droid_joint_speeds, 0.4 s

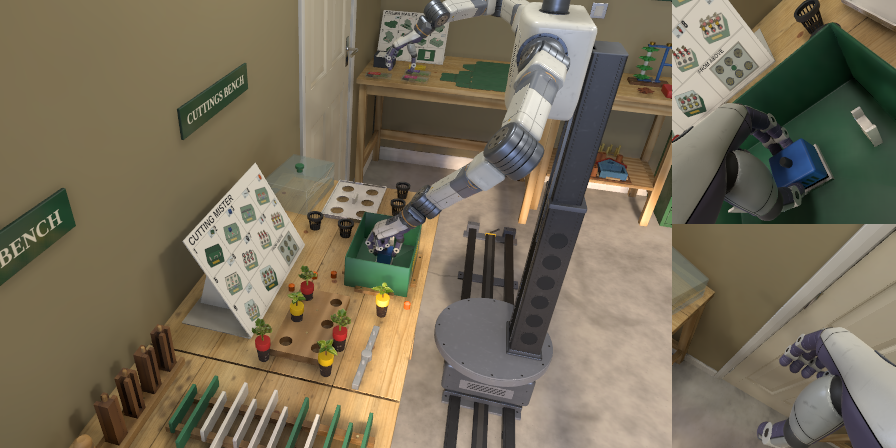R joints 98 75 -99 126 -120 66 -122, 500 -300 1186, 0 0 -100, 100 0 0, 65, tips 14 7 125, 21 87 125, 4 87 125, -12 88 122, -27 88 109. L joints 29 74 -83 103 -3 -29 92, 403 394 854, 0 -1 -100, -100 -1 0, 35, tips 15 -23 124, 24 -72 125, 7 -73 125, -10 -42 56, -22 -42 51. Torso joints 881. Base. Camera 231 1672 1771, 21 -81 -54, -97 -26 2

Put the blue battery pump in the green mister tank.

[0.00, 0.00, 0.00, 0.00, 0.00, 0.00, 0.00, 0.32, 0.000, 0.000, 0.000, 0.000, 0.000, 0.000, 0.000, 0.000, 0.000, 0.000, 0.000, 0.000, 0.000, 0.000, 0.000, 0.12, -0.01, -0.08, -0.04, 0.29, 0.04, -0.22, 0.79, 0.000, 0.000, 0.000, 0.000, 0.000, 0.000, 0.000, 0.000, 0.000, 0.000, 0.000, 0.000, 0.000, 0.000, 0.000, 0.000, 0.000, 0.000, 0.000]
